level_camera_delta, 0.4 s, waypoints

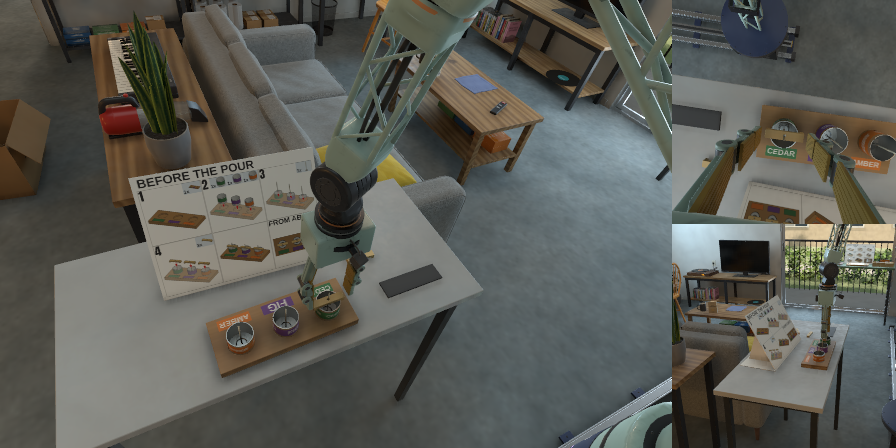R 49 773 504, 0 100 0, -90 0 -43, 88. Base. Camera 872, 6 73 68, 100 -8 0

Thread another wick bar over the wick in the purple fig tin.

R522475549500503499510 B500500500
